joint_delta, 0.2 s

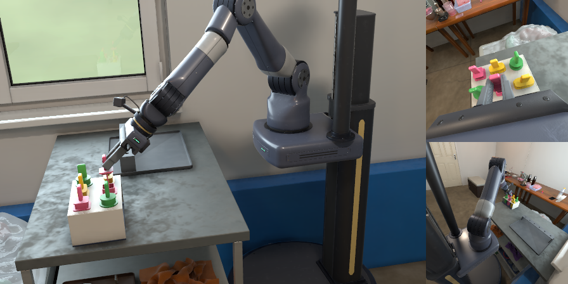R joints -35 51 70 -58 31 80, 663 312 175, 74 -1 -68, -1 -100 0, 19. Torso joints 519. Base. Camera 619 1528 683, -18 -91 -36, -98 21 -4

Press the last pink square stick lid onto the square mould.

R500526506450483557481 B500500500
